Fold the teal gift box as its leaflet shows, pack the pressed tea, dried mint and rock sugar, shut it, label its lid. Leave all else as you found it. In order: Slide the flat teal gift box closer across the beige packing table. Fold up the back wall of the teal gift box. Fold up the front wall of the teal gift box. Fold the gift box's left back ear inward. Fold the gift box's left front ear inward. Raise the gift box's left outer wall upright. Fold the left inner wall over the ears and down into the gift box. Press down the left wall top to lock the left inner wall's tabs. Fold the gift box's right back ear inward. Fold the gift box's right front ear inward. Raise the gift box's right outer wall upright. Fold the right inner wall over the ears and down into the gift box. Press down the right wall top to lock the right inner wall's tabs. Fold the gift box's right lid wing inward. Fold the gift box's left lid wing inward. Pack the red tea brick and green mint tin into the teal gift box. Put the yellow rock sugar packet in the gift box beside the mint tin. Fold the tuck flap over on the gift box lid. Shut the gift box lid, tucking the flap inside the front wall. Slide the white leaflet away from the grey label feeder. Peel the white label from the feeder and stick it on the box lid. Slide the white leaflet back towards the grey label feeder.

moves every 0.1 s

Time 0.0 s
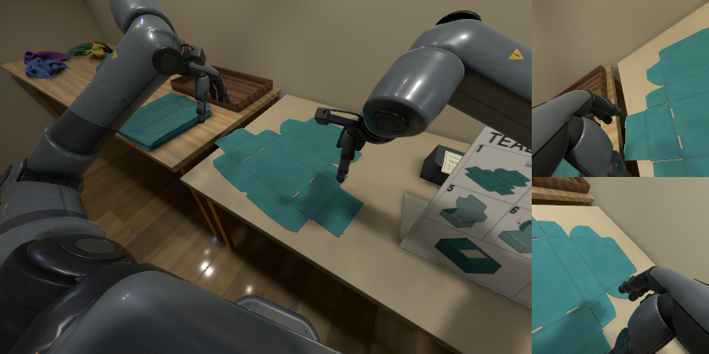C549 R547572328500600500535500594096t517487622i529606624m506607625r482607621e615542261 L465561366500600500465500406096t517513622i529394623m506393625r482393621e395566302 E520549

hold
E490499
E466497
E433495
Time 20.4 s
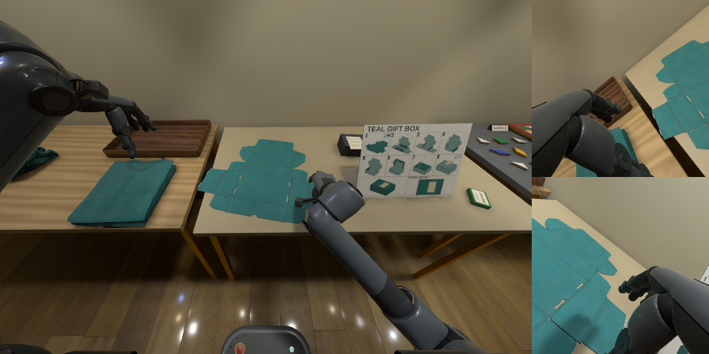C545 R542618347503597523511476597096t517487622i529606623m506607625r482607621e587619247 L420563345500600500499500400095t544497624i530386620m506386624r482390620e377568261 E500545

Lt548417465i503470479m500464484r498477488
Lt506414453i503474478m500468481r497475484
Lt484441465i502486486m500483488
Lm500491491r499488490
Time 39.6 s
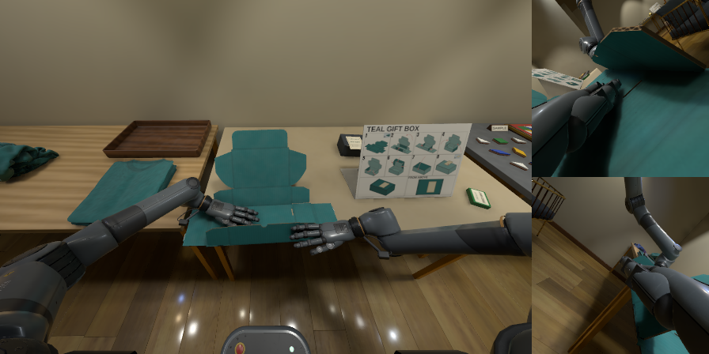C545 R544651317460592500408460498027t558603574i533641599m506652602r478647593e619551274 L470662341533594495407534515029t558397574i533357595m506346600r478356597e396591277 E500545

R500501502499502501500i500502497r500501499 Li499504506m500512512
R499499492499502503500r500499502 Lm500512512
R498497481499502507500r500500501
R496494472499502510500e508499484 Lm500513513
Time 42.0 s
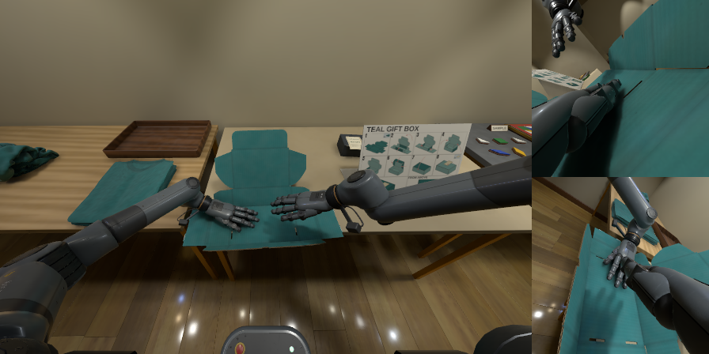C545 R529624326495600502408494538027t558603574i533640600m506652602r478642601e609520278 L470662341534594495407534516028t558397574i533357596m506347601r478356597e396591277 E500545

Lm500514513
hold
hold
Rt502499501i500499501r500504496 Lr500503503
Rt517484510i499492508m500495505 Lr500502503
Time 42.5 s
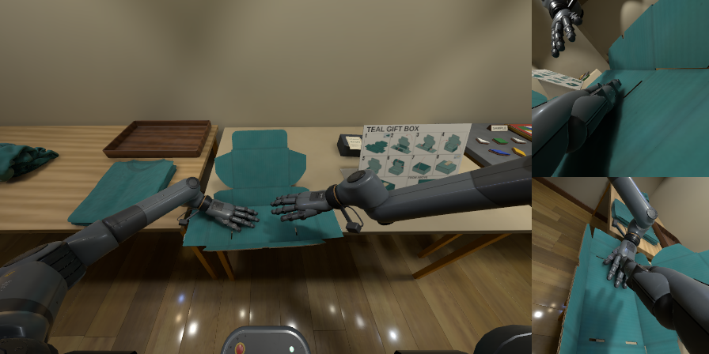C545 R529624326495600502408494538027t560602574i533639601m506652602r478644598e609521278 L470662341534594495407534516028t558397574i533357596m506347601r478357597e396591277 E500545

Rt522456528i498480516m500481515r501492507
Rt503427543i497477517m500472519r502481516 Lm500515514
Rt461411540i497477513m500463516r503471520 Lr501504505
Rt445426523m500473509r503475514 Lr501504504
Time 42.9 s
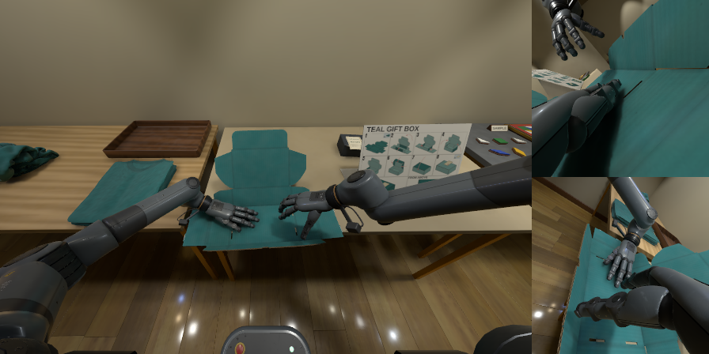C545 R529624326495600502408494538078t555519623i530611621m506616623r481620616e609521278 L470662341534594495407534516028t558397574i533357596m506347601r478356597e396591277 E500545

Rt454459506i499492503m500484503r502482508
Rt476479497r501491503
Rt488490497
hold
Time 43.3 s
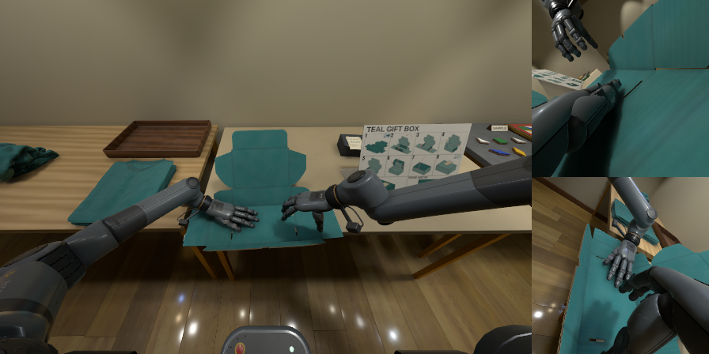C545 R529624326495600502408494538096t520489623i529606623m506607624r482607621e609521278 L470662341534594495407534516028t558397574i533357596m506347601r478356597e396591277 E500545

hold
R487502510498506497500t499503501i499491502m500495501r500496500
R474505520497511495500t500509502i499485502m500490501r501490500
R469509524497512494500t500511501i499486501m500488500r501489500 Lm500515514
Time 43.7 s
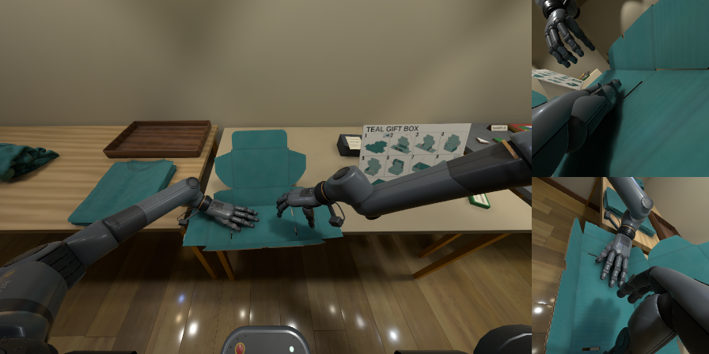C545 R523625331500600500412500547087t517493624i528594625m506600625r483600621e603519285 L470662341534594495407534516028t558397574i533358597m506347601r478357597e396591277 E500545

R471514523498510495500t500511501i500495500m500489500r501489500
R475521520499506497500t500504500i500498500m500496500r500496500
R479530517500503499500t500504500i500499500m500496500r500496500
R486537511t500504500i500497500m500499499r500497500
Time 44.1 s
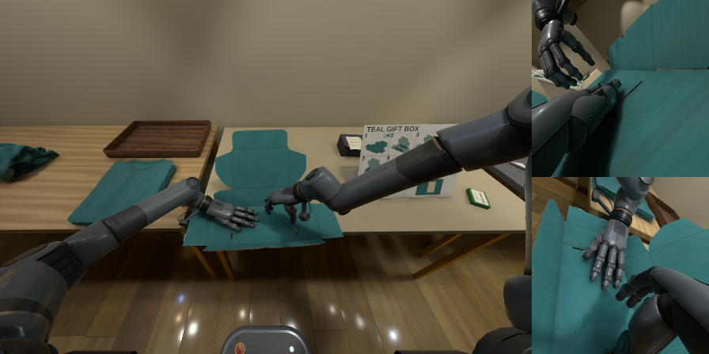C545 R512635339503600497416504554073t517501624i528590625m506592625r483592621e590523298 L470662341534594495407534516028t558397574i533357597m506347601r478357597e396591277 E500545

R493538506t500517500i499491500m500496499e500539513
R498529502t500501500i500499500m500499500e503530507 Li499503504r500503504
R500520500i500503500e504520503 L496509497
R500513500e504514501 L491503496r501504505
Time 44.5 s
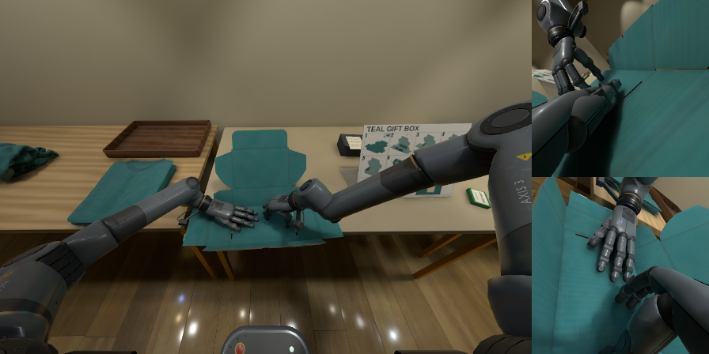C545 R511644340503600498416503554066t517505624i527586625m506589624r484590621e589535302 L469661341534594495407534516028t558397574i533358597m506348602r478357598e396591277 E500545

R502513500500500500500e502512501 L485495496i499502503r500503504
R502513500i501505500e497508503 L482490498i499502503
R501513500i501506500 L480488500500500504500i500500499r500499499
Ri501507500 L468490499500496505500m500506505r500497497
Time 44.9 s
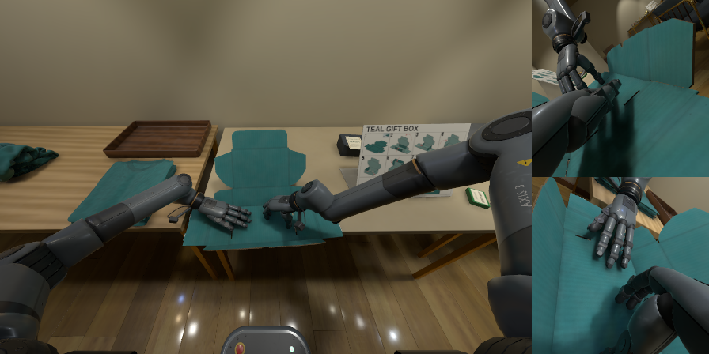C545 R511645340500600500416500554066t517503624i527585625m506588624r484590621e592538301 L462656339530595495406530516020t558397574i533361601m506360613r478358601e392587276 E500545

Ri501508500 L455492496500491505500i500500499m500501501r500497496
Ri501510500m500503501 L448494494500488505500i501496495m500496497
L447495494500488505500m500490491e477476474
Ri501512499m500504501 L448495495499488504500m500489489e481476477
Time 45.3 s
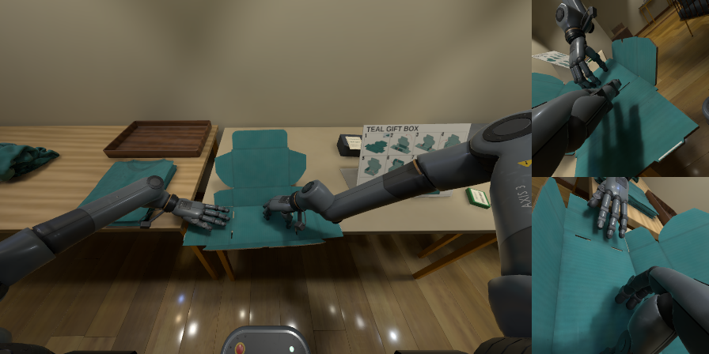C545 R511645340500600500416500554067t517503624i527585625m506589624r484590621e592538301 L440653337523597500403523500024t558397574i533360601m506353608r478356597e381578265 E500545

L450495496499489504500e484476478
Ri501513499 L453496500500489504500
R501512500i501512499m500504502 L459497507500490504500i500501500m500498498
Rm500505502 L474499525499493504500i500497496
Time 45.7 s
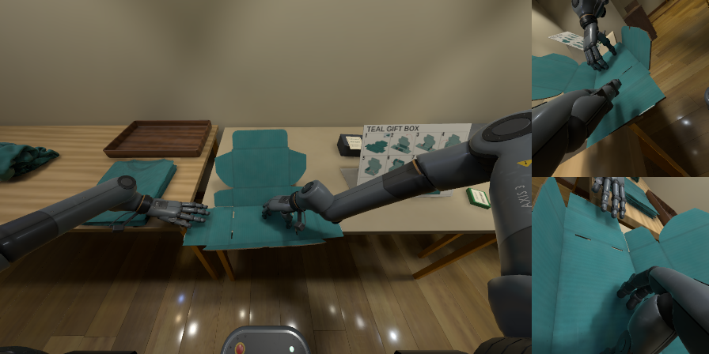C545 R511645340501600500416500554073t517503624i528598624m506587623r484590621e592538301 L421651338517599503403517484026t558397574i533362602m506347601r478356597e377570258 E500545

Ri500501500 L489501541498495504500
Rt500503500i500495501m500503502 L498503551499496505500
Rt500509500i499491501m500501501 L502503553499497505500e523513541
Rt500514500i499489501m500499501 L506503549499497504500e525509540
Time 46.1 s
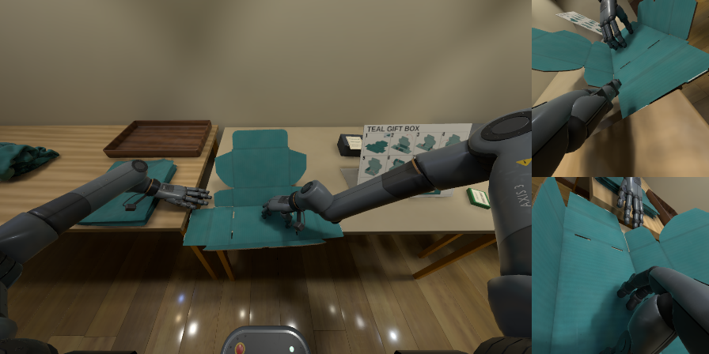C545 R511645340501600501416500554070t517504624i528597624m506587623r484590621e592538301 L420651355512599502403512479027t558397574i533360600m506347601r478356597e384576271 E500545

Rt500512500i499489501m500500501 L512503540500498503500i500501500
Rt500507500i499490501m500501501 L525504523500499502500i500497496
Rt500502500i499491501m500502501 L534504505500499501500
Rt500499500i499492501m500503501 L525500482500497501500
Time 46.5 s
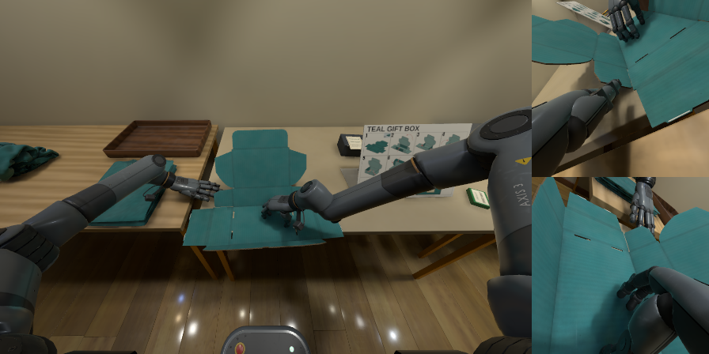C545 R511645340501600500416501554064t517510624i528596624m506586623r484590621e591537301 L430652364509600502403509476027t558397574i533360600m506347601r478356597e390579279 E500545

Rt500498500 L510496464501495501500
Rt500497500i499493501 L507490460501494500500i500501500e471478462
L513486464500493499500i500497496e478475471
Rt500496500i499494501m500504502 L520486472499493499500i501496494
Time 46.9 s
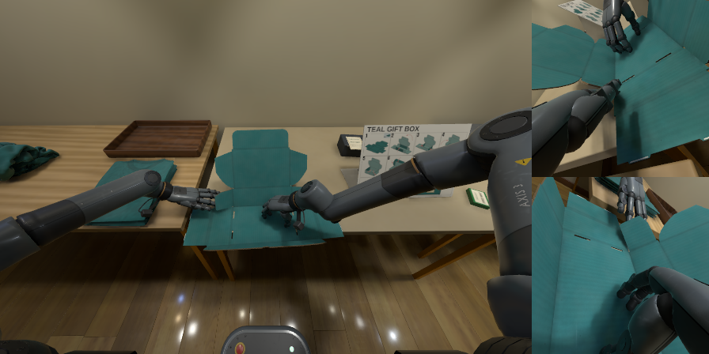C545 R511645340501600500416501554065t517509624i528595624m506586623r484590621e592538302 L434648348508600503406509467026t558397574i533362602m506347601r478356597e380571266 E500545

L523488477499493500500i501494492
L526490477500493500500i501495492
L529492475500493500500i501495492
Rt500498500 L532496479500493500500i501496493
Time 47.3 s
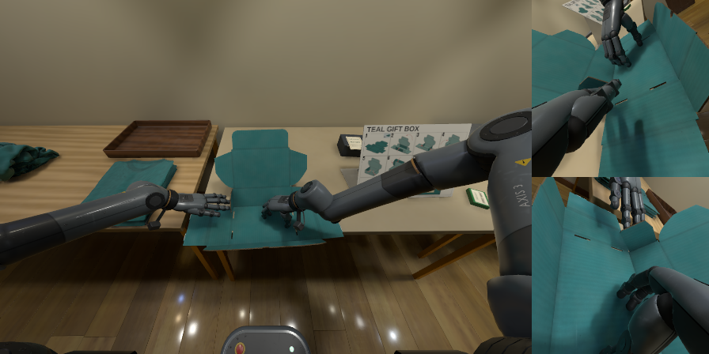C545 R511645340501600500416501554067t517507624i528595624m506586623r484590621e592538302 L446643338507600504410508456028t558397574i533358598m506347602r478356597e376563259 E500545

L529499487500495499500i500499498
L510502500500499499500
L488503511499503500500i500501500
L476502516499505500500i500501500
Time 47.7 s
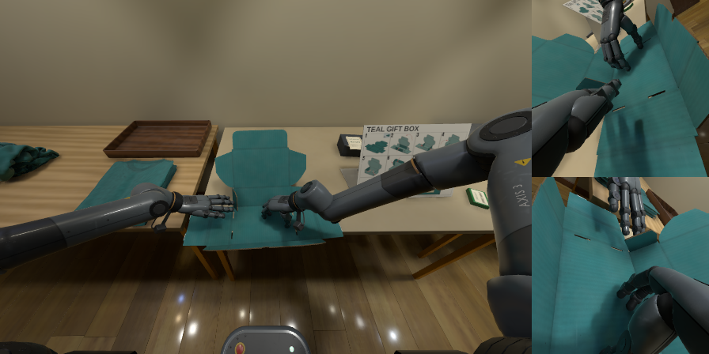C545 R511645340501600500416501554067t516507624i528595624m506586623r484590621e592538302 L447644338507600504411508456026t558397574i533361601m506347601r478356597e376563259 E500545

Rt500498500 L474503518500506500500i500497496
L471508523500507500500
Rm500504501 L469511524500508500500
L470511500500509498500
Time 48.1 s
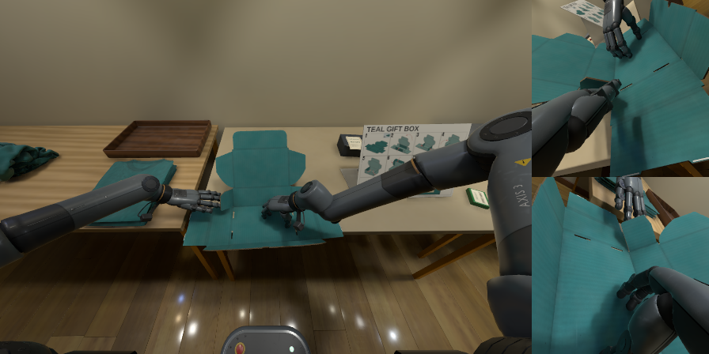C545 R511645340501600500416501554068t517506624i528595624m506586623r484590621e592538301 L434647346509600504406510466027t558397574i533360600m506347601r478356597e378567262 E500545

L473509471500510497500i500501500
L475508456501510496500i500497496e489483472
L477507454501509496500
L481508454500507497500
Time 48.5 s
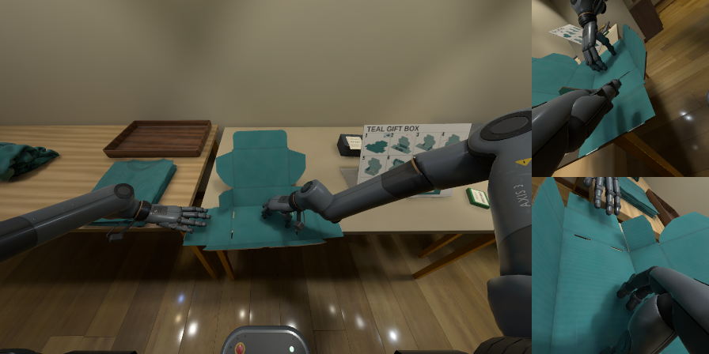C545 R511645340501600500416501554068t516506624i528595624m506586623r484590621e592538302 L424649328515599504403516479027t558397574i533360600m506347601r478356597e374562253 E500545

L487508454500505498500
L495508451
L502507450499499499500i500501500
L506507449499497500500i500497496
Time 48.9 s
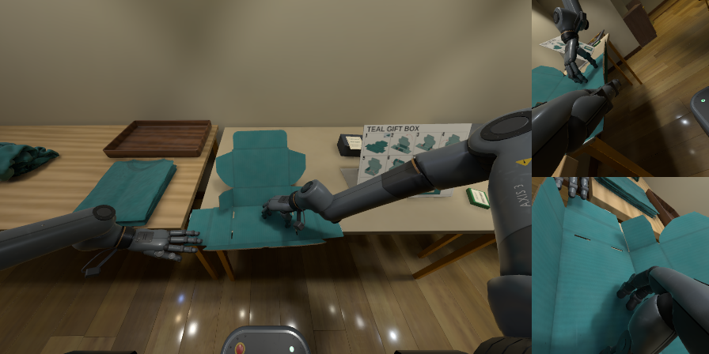C545 R511645340501600500416501554068t516506624i528595624m506586623r484590621e592538302 L422652306517598504404518481026t558397574i533362602m506347601r478356597e372551243 E500545

L509507451499497500500
L515506462499498500500
L521505474
L531505489i500501500
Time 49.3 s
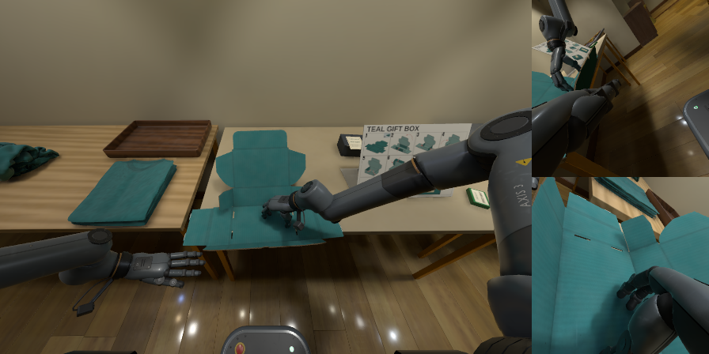C545 R511645340501600500416501554068t517506624i528595624m506586623r484590621e592538302 L429655291517599504404517478027t558397574i533360600m506347601r478356597e373541240 E500545

L535504503i500497496
L523500523500502500500
L506495536500504500500e499522511
L500490538500506500500
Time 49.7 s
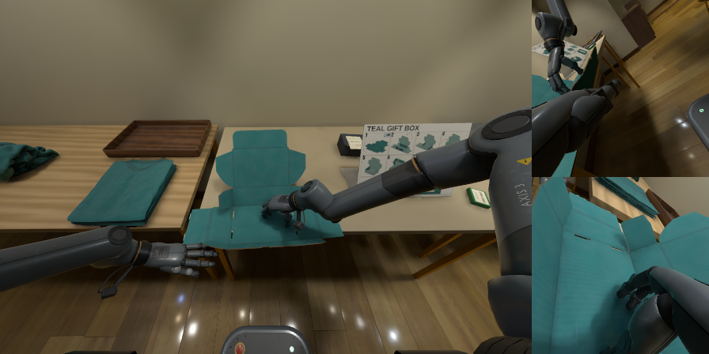C545 R511644340501600500416501554068t516506624i528595624m506586623r484590621e592537302 L437653301517599503403517482027t558397574i533360600m506347601r478356597e372549242 E500545

L503486533500507500500
L507484533500507500500i500501500
L510485535500507500500
L514488535500507500500i500497496r500498498
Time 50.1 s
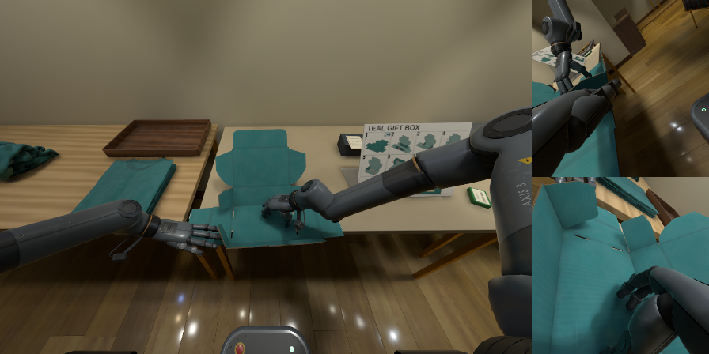C545 R511644340501600500416501554068t516506624i528595624m506586623r484590621e592537301 L440646314517599502402517493025t558397574i533363603m506348602r478356598e373556248 E500545

L518491532499507500500e506523523
L525495526499507500500e509523526
L525499518500505500500r500501500e508518520
L500503498500499500500r500501501e499499497
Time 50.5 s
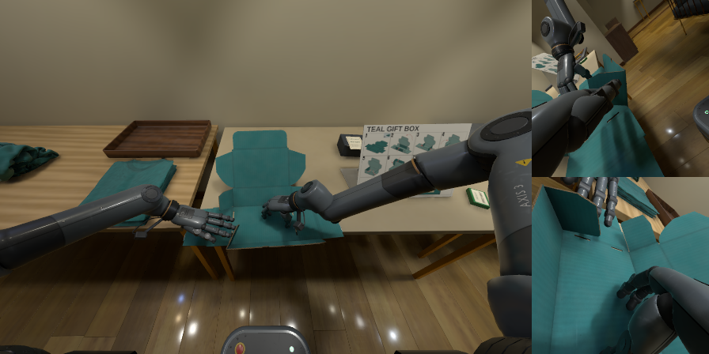C545 R511645340501600500416501554068t517506624i528595624m506586623r484590621e592538301 L449645323517599499402517502026t558397574i533360601m506348602r478356597e376567257 E500545

L471505480500493500500e490476474
L467510464501491500500e489465466
L478513459500491500500e493466472
L490510473
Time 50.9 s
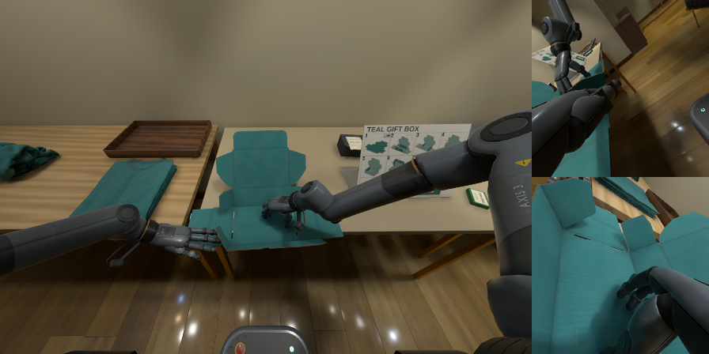C545 R511645341501600500416501554069t517505624i528595624m506586623r484590621e592538302 L438649310517598502402517490027t558397574i533360600m506347601r478356597e373555246 E500545

L497504491
L500501501500500500500
hold
hold
hold
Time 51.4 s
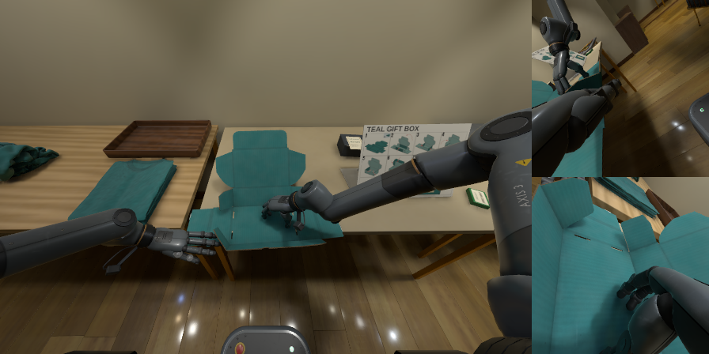C545 R511645340501600500416501554069t517506624i528595624m506586623r484590621e592538301 L437650307517598502402517489027t558397574i533360600m506347601r478356597e372553245 E500545

hold
L500501502
L500501503
hold
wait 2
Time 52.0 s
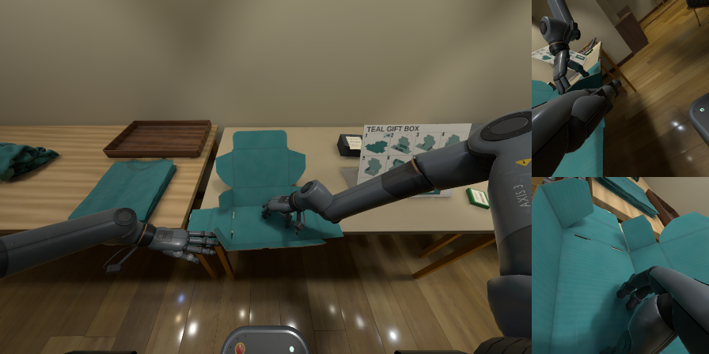C545 R511645340501600500416501554069t517506624i528596624m506586623r484590621e592538301 L437650308517598502402517489027t558397574i533360600m506347601r478356597e372554245 E500545

R504500499 L495505494501494496500
R504490499 L491509489502489492500
R502489500t500498500m500502501e496485499 L492507491502492494500
Re502497498 L497502496501497498500
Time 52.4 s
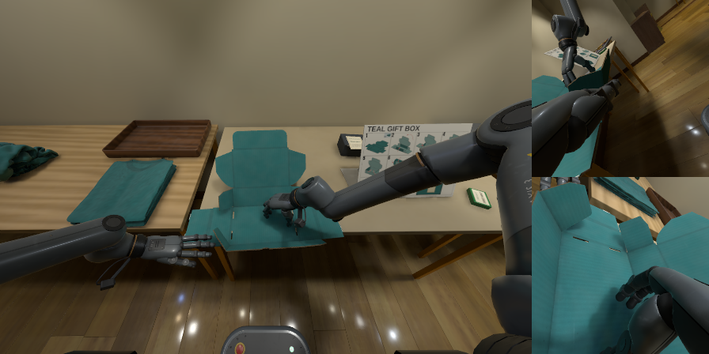C545 R512642339502600498416503554068t516505624i527590625m506590624r484590621e591533300 L435652304524597506405525479027t558397574i533360600m506347601r478356597e372552240 E500545

hold
hold
hold
hold
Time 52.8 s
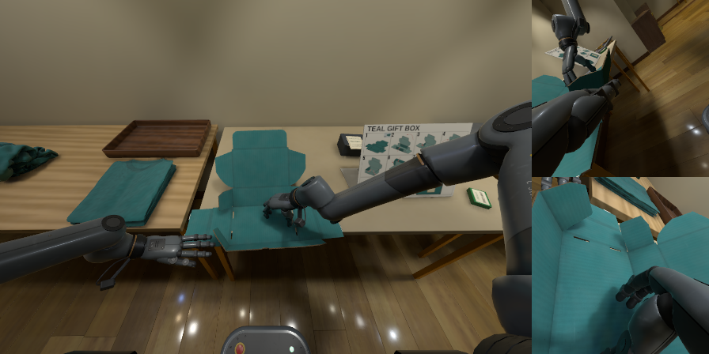C545 R512642339503600498416504554070t516504624i527590625m506590625r484590621e591534300 L435652304524597507405525479027t558397574i533360600m506347601r478356597e372551240 E500545

hold
Re503503499
R500500500e508508497
Re510512496
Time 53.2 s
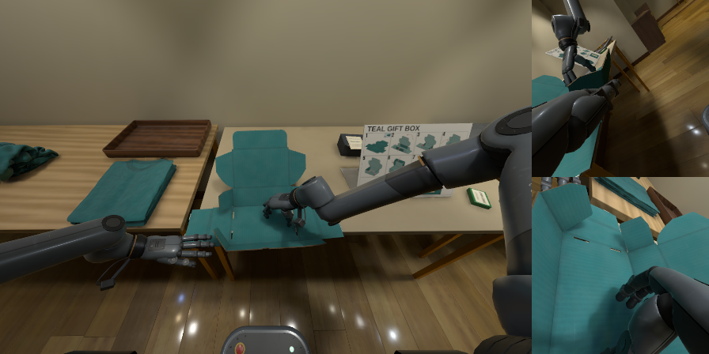C545 R512642339503600498416504554070t516504624i527590625m506590625r484590621e593535299 L435652304524597507405525479027t558397574i533360600m506347601r478356597e372551241 E500545

Re512514495
Re513517494
Re514521493
R500500500e514524492
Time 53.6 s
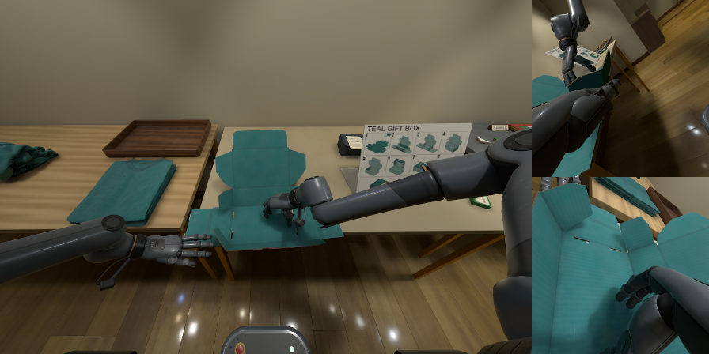C545 R512642339503600498416504554070t516504624i527590625m506590625r484590621e598542297 L435652304524597507405525479027t558397574i533360600m506347601r478356597e372551241 E500545

Re514525491
Re514528490 L500500500
R499500500e512531489
Re511531488
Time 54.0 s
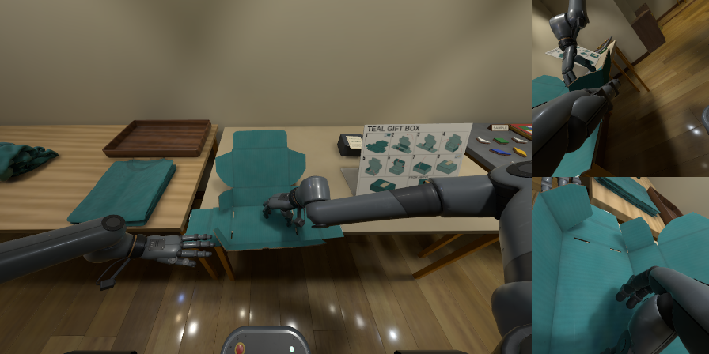C545 R512642339503600498416504554070t516504624i527590625m506590625r484590621e604553293 L435652304524597507405525479027t558397574i533360600m506347601r478356597e372551241 E500545

Re509533487
R500500500e508534486
Re506535485
Re503537484
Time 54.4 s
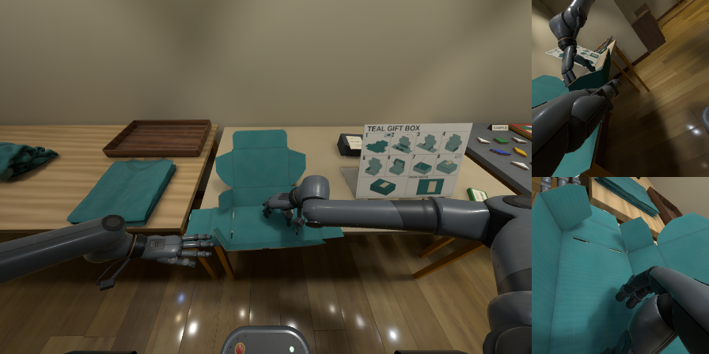C545 R512641339503600498416504554070t516504624i527590625m506590625r484590621e607567287 L435652304524597507405525479027t558397574i533360600m506347601r478356597e372551241 E500545

Re500538483
R499499501e497538483
Re494539482
R499500500501500500500e491541480
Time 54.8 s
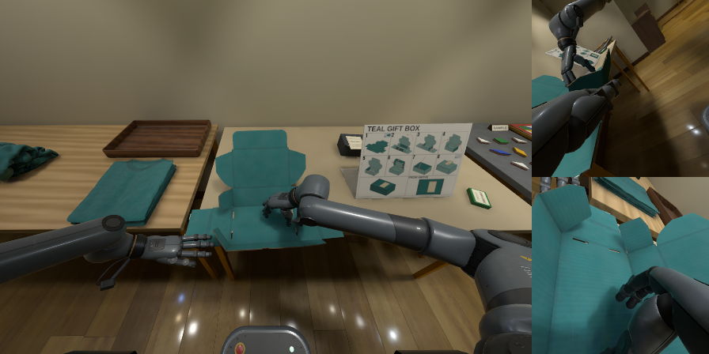C545 R512642339503600498416504554070t516504624i527590625m506590625r484590621e606584279 L435652304524597507405525479027t558397574i533360600m506347601r478356597e372551241 E500545

R500500500e486542478
R500499500e481542478
R500499501e477541478
R500498500t500501500m500498500r500498500e474538478 L499501499500499499500
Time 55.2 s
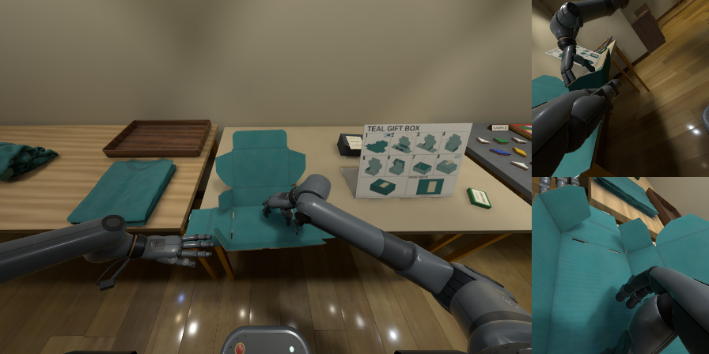C545 R512641339502600498416503554070t516504624i527590625m506590625r484590621e599602270 L435652304524597507405525479027t558397574i533360600m506347601r478356597e372551241 E500545

R497484493502507500500t500506500i499494500m500492500r501493500e482526481 L495504493501495496500
R494467485503514501500t500511500i499490500m500488500r501489500e492514486 L491508485503490492500e499503481
R493461481504517501500t500511500i499490500m500488500r501489500e496508491 L488509482504487490500e499509471
R492464479504517501500t500510500i499490500m500488500r501488500 L488510482504485490500e501516466
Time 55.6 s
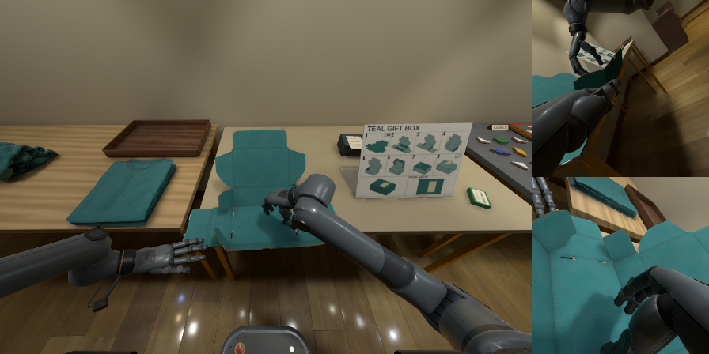C545 R510629333501600502428500569048t516514624i526579625m506578625r485578621e593610264 L431654299533593515413536466027t558397574i533360600m506347601r478356597e372553234 E500545

R490476476504517501500t500509500i499488500m500489500r501488500 L489512484504485490500e503521463
R489488473504517502500t500509500i499494500m500495500r500494500 L490515485504486490500e507530458
R488498470504517502500t500503500i499494500m500496500r500496500 L492519487505486491500e513539454
R487503467504517501500t500504500 L495523490506486491500e519545456
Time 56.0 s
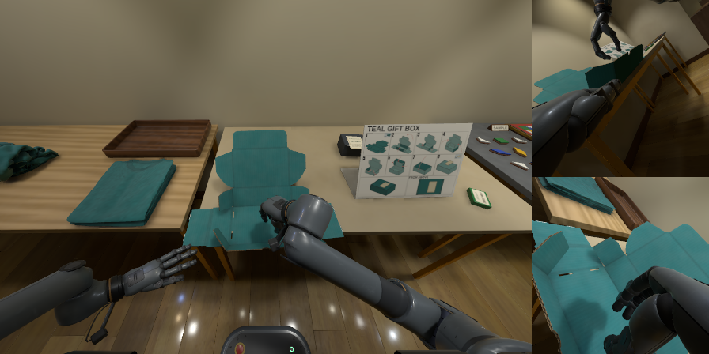C545 R505625321500600508448494585031t517522624i526570625m506569625r485569621e589615257 L428661294541586529429551452027t558397574i533360600m506347601r478356597e375565216 E500545

R488506466504517501500t500502499i500496499 L497526492507487491500e525547460
R488507466503517502500t501511498i499493498m500497499 L499528494507487491500e532549464
R487507467503517502500t500502500i500500499m500500499 L501527497506487492500e536547470
R488507469504516501500i500499500m500498500r500497500e487508487 L501524501506488493500e535542479
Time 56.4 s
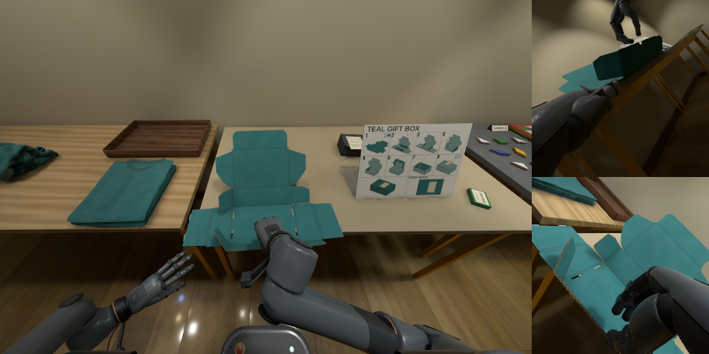C545 R499628307500599513471488595022t517528623i525566624m506567624r486569621e583621247 L427672293545577546446564445027t558397574i533360600m506347601r478356597e387586201 E500545

R492513485508511501500t500499500i500501500m500500501e501501495 L500515515504492496500e526534495
R496519504512504501500t501510497i500494499m500497499 L499506529502497498500e515526508
R499523515514500501500t500501500i500501501m500499500 L499500525500499500500e506515510
R500523515514499501500t501509498i500497499m500497499 L500499511
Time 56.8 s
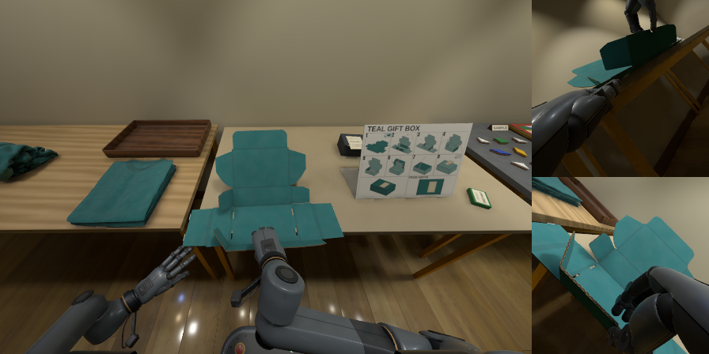C545 R498636309500595530478471593017t517531622i525564624m506565624r486566621e586620245 L427675301545574550451567444027t558397574i533360600m506347601r478356597e395597201 E500545

R500515509510500501500t499496502i500502501m500500501
Rt500503500i500497500m500499500
Rt499495501i500502501m500501500 L500500499
Rt500500501i500499500m500498500r500497500
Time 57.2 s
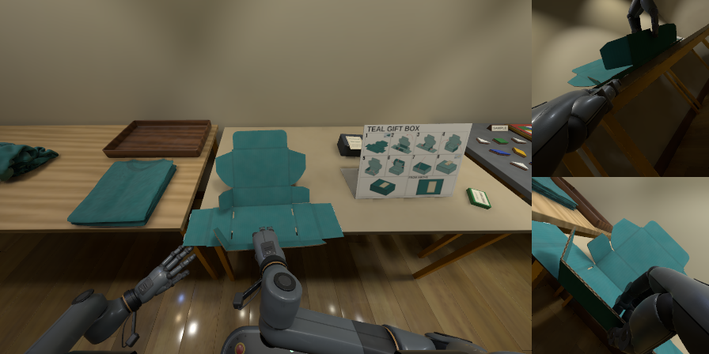C545 R498638311500593536478465591016t517531623i525564624m506565624r486566621e588619244 L427675301544574550451567444027t558397574i533360600m506347601r478356597e395597201 E500545

R500500500t500502500i500496500m500496500r501494500
Rt500504500
Rt500505500i500496500m500495500r501494500
Ri500496500m500496500r501494500
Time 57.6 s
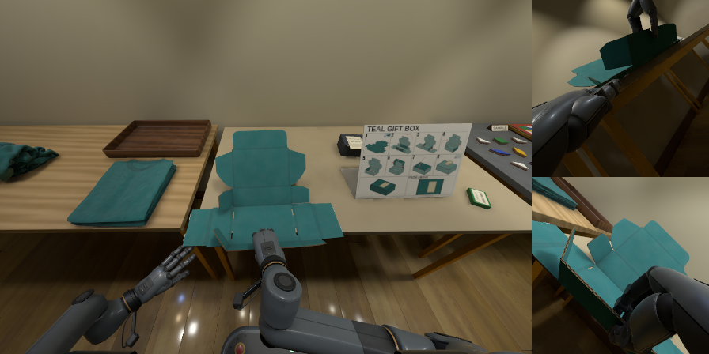C545 R497638311500593536478465591007t517535623i525559624m506559624r486558621e588619244 L427675301544574550451567444027t558397574i533360600m506347601r478356597e395597201 E500545

Rt500504500i500496500m500496500r501494500
Rt500504500i500495500m500495500r501494499
Rt500501500i500495500m500495500
Rt500499500i500500499m500495500
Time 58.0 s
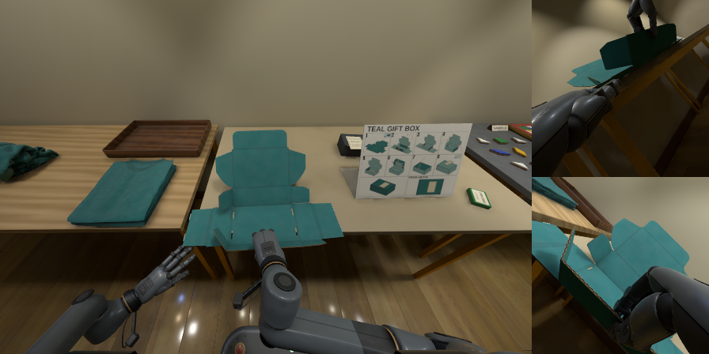C545 R497638311500593536478465591002t517536624i524555625m506554625r487552621e588619244 L427675301544574550451567444027t558397574i533360600m506347601r478356597e395597201 E500545

Rt501514495i499492497m500498498r500498500
Rt504530487i499485493m500495496
Rt506541477i498477489m500491494
Rt506538478i498477488 L500498501500501500500
